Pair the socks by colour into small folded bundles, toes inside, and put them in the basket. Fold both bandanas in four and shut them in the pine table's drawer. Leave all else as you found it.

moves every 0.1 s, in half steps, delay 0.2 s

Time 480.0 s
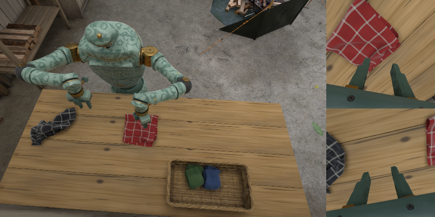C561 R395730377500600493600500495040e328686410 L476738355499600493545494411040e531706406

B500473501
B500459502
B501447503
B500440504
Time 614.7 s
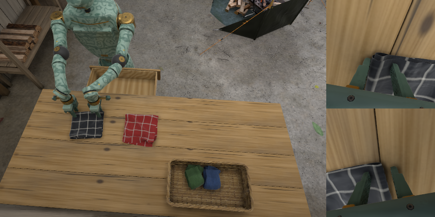C561 R358778390501599484494516599039e346721466 L398779391500599488506488401039e436733458

R510504467500498500500
R512506465500498500500
R508506466
R504506469502502500496 L501506494500500500497
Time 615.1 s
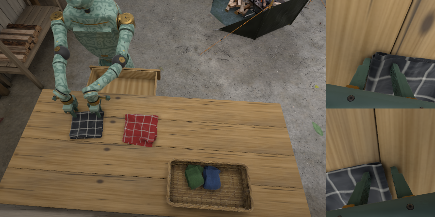C561 R358778390502599484494516598039e347721466 L398779391500599488506488401039e436733458

hold
R508506468500500502494 L501506494500500502496
R510504467500500502500 L499504494
R510504469502500502496 L499506496500500500496
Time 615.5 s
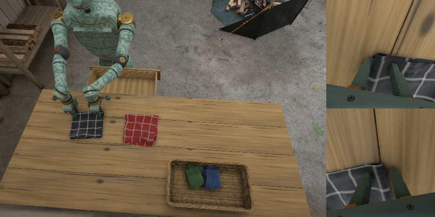C561 R358779390502599484495516599031e347721466 L398779391500599488506488401031e437734458

R493508467504506501500e470494494 L500506498
R510506467502500500496e478494494 L500504498502500500496
R518504468e480494494 L500506498
R520504468502498500497e487492496 L500506500502500502497
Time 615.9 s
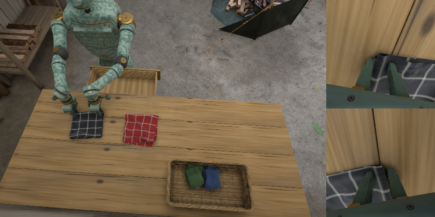C561 R356779390500599485497515599023e345722465 L398779392500599487506487401023e438735458

R510506467e464498491 L500506500500500500500
R510506469502500502496e444500486 L498506498500502500496
R509504472e428502486 L500504500
R507504474500500500492e407508483 L502504502502500500492
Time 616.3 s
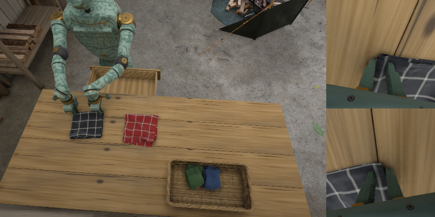C561 R358779391501599486495514599016e344722465 L398779393500599488506488401016e439736459

R502508479502502500492e393510484 L501506504502500500492
R499506484502504500495 L499506506500500500495
R499506484 L498506502500500502495
R500506480502502500500 L499506496502500502495
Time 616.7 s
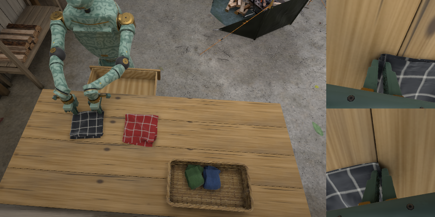C561 R358778392501599486495514599003e337723464 L398779395500599488505488401011e442738459

L501506494502500500495
L501504494500500500495
L501506494500500500495
hold
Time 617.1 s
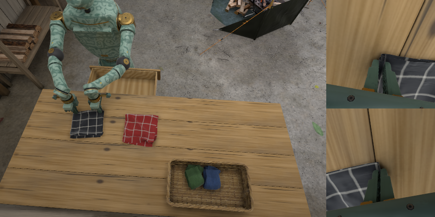C561 R358778393501599486495514599003e336723464 L398779396500599488505488401009e442738459

hold
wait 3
L499506496
L500506498502500500510
L500506500502500500509
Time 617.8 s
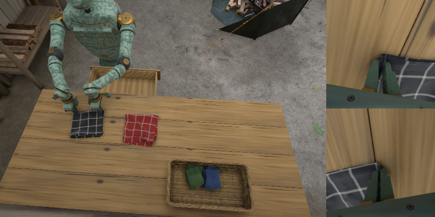C561 R358778393501599486495514599003e336723464 L398779396500599488505488401009e442739459

L500506500
L500506500
L500506500
L500506500
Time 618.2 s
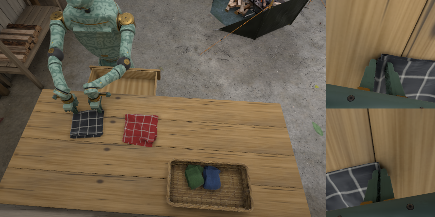C561 R358778393501599486495514599003e336723464 L398779397500599488505488401018e443739459

L500508500
L500508500
L500506500500500502491
L498504502500500502482
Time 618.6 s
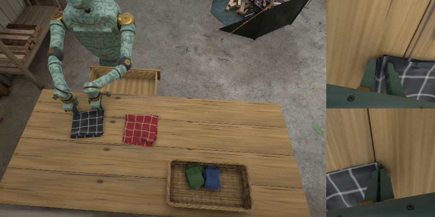C561 R358778393501599486495514599003e336723464 L398779398500599488505488401018e444740460

L500506502
L500506500
hold
hold
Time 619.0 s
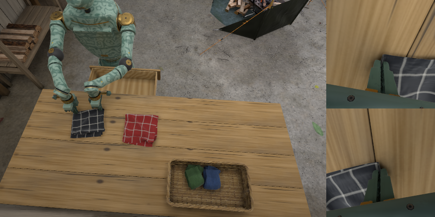C561 R358778393501599486495514599003e336723464 L398779400500599488505488401003e445741460

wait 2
R502488477500500500500 L500486490498498500500
R502470477498498500500 L501468485496496501500
R504456479496496501500 L501456485494494501500
R506456480494496501500 L502456487494496501500
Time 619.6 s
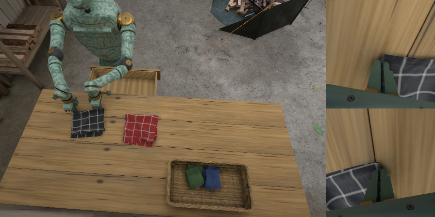C561 R358777392501599486494514599003e336722463 L398778399500599487506487401003e445741460

R506454480494496501500 L502454487494496501500
R509454484496496501500 L502454489496496501500
R509452484496494501500 L502454491496494501500
R509452486494494501500 L504452491494496501500
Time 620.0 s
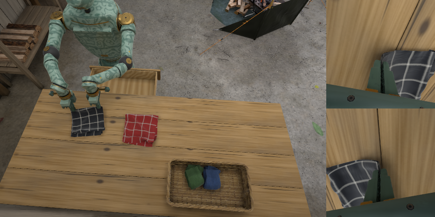C561 R358767392501598482491518598003e331718463 L398767398500598483509483402003e446737459

R508446488492498502500 L505448493492500500500
R508442490492502500500 L503444495490502500500
R509438496489504498500 L506440499490504500500
R510434500489504498500 L507436503490504500500
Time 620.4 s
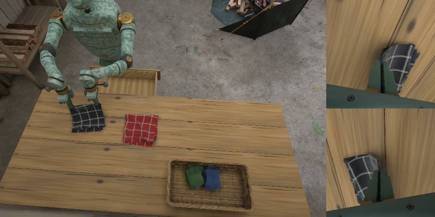C561 R359756392500597477488523597003e328713463 L399756397500598478511478403003e448731457

R509432506490504500500e412458511 L509436506489504498500
R511434512490506500500e415456513 L510436508489506498500
R513438516490506500500e415458514 L508438511490506500500e506436497
R512444518489504498500 L509446513490504500500e510434498
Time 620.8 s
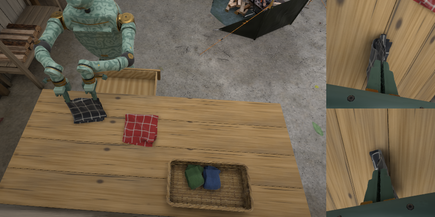C561 R360740395500595468492531595003e321704463 L400740399500595469508469405003e453724457

R514454520489504498500 L509458515490504500500
R512462522492504500500 L509466517490506500500
R513472526494504499500 L510474522492506500500
R514478532494504499500 L512482528496504501500
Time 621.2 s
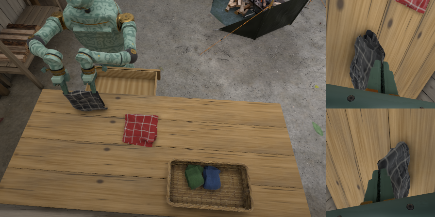C561 R362728401500592461495539592003e316698465 L402728403499592461505461408003e459718457

R518484541496504499500 L513486536496504501500
R519486547498504498500 L514488540496506501500e520436508
R520488551498504498500 L517490546496506499500e520434510
R518490551496506501500 L517492548498504498500
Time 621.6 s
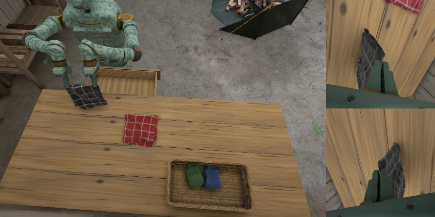C561 R364724409499590457498543590003e313695466 L404724409498590457502457410003e465715458

R518494550496506501500 L517496546498504500500
R517498546498504498500 L517500544498504500500
R517504546502502498500 L517508544500504500500
R517510546504502499500 L515516544504504499500
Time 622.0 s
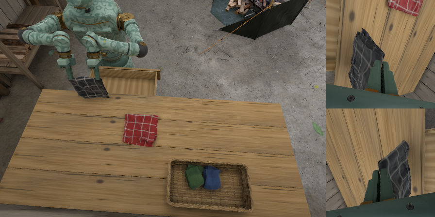C561 R367721421497589454501546589003e310689469 L407721420498589454499454411003e475710462

R519520545506502501500 L514522542506502501500
R519528545506500499500 L515530544508502500500e490462500
R518532541506500499500 L514536540e485470497
R515536536506500499500 L511540535506502501500
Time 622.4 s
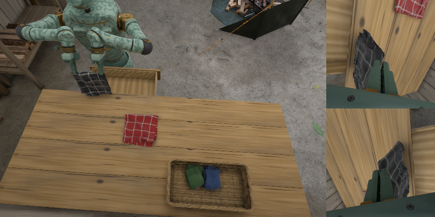C561 R371724433497589455503545589003e309685471 L411724431497589455497455411003e483709466

R513538526506502499500 L509540525506502501500
R509540517506502499500 L505540515506502501500
R505538505506500499500 L501540506506502501500
R504536499506500501500 L500540500506500501500
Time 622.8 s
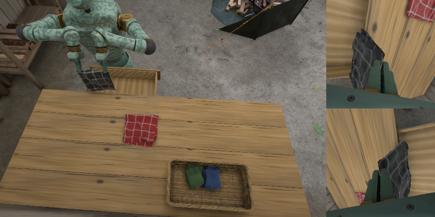C561 R373730441498591458504542591003e309686470 L413730439497591458496458409003e487711468

R503538495506500501500 L501540496506500501500
R505538495506500499500 L501540494
R503540495506500499500 L501542494504502501500
R503542493 L501544494506502501500e463496479
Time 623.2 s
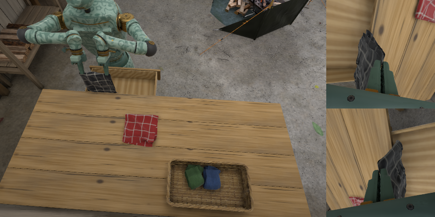C561 R373738442498592462504538592003e309691468 L413739440498593462496462408003e487717468

R503544493504500501500 L501546494506500501500e461500477
R503540493504500499500 L499542494504500501500
R503526493504500499500 L499528494
R503512495
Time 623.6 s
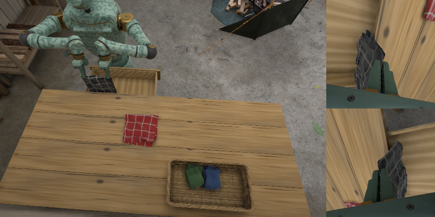C561 R373747442498594465505535594003e309696467 L413747440498594465496465406003e487724468

hold
hold
L501506496
hold
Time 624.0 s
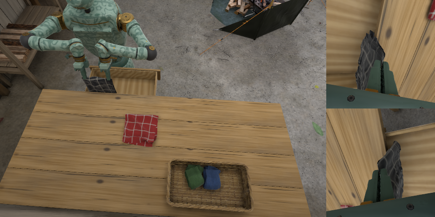C561 R373749442498594466505534594003e309697467 L413749440498594465495465406003e487725468

hold
hold
hold
hold
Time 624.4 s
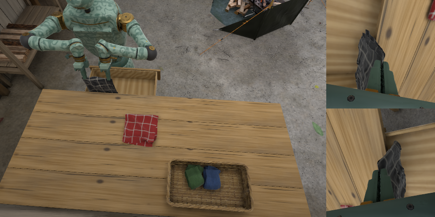C561 R373749442498594466505534594003e309697467 L413749440498594466495465406003e487725468

hold
hold
hold
hold
